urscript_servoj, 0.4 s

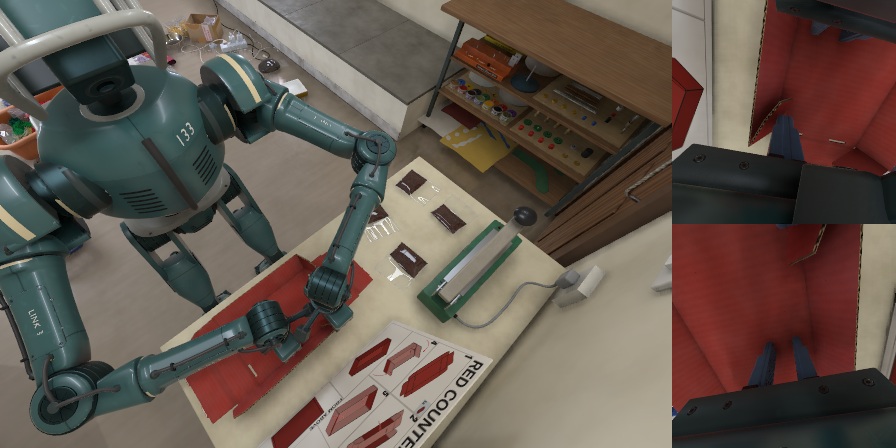R joints 70 19 -84 92 71 -90 -17, 441 -30 15, 0 0 -100, 100 -2 0, 25. L joints 80 26 -92 92 81 -85 -26, 473 88 43, 0 1 -100, -100 3 0, 0. Torso joints 357. Base. Camera 597 -31 779, -34 36 -87, 69 73 3
servoj([1.2154, 0.3295, -1.4660, 1.6095, 1.2322, -1.5687, -0.2923]) # right
rq_move(198) # right
servoj([1.4042, 0.4625, -1.6011, 1.5992, 1.4108, -1.4788, -0.4555]) # left
rq_move(255) # left
set_torso([0.357])
set_base([0.000, 0.000, 0.0000])

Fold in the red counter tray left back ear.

servoj([1.2023, 0.3282, -1.4775, 1.6008, 1.2281, -1.5608, -0.2960]) # right
rq_move(197) # right
servoj([1.4022, 0.4817, -1.6010, 1.6220, 1.4065, -1.4758, -0.4512]) # left
set_base([0.000, 0.000, 0.0004])
